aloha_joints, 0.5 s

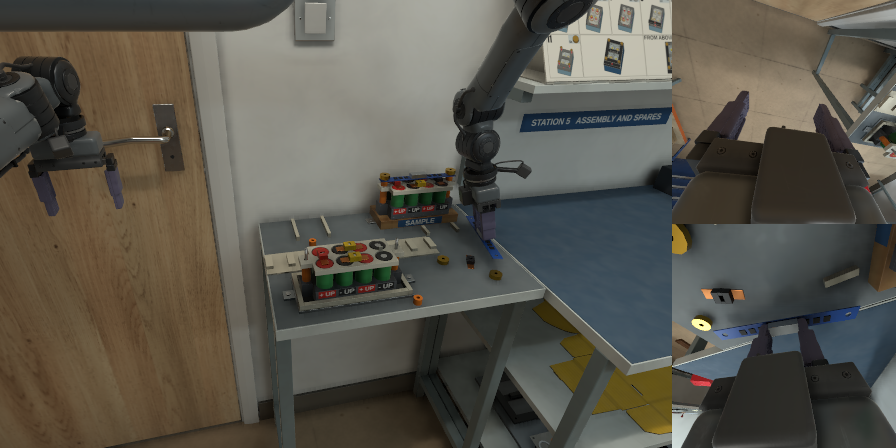R joints 51 63 -100 57 -48 -7 16, 336 -657 45, -11 -24 -96, 95 -30 -3, 39. L joints 1 -2 -13 106 -5 -107 17, 419 146 174, 0 0 -100, 0 -100 0, 94. Torso joints 582. Base. Camera -325 -77 507, 83 -27 -49, -30 -95 2
[0.011, -0.028, -0.224, 1.850, -0.084, -1.867, 0.305, 1.00, 0.883, 1.101, -1.740, 0.998, -0.842, -0.117, 0.280, 0.41, 0.582, 0.000, 0.000, 0.000]

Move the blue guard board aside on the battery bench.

[0.011, -0.028, -0.225, 1.851, -0.084, -1.869, 0.306, 1.00, 0.882, 1.147, -1.820, 1.062, -0.702, -0.125, 0.174, 0.00, 0.582, 0.000, 0.000, 0.000]
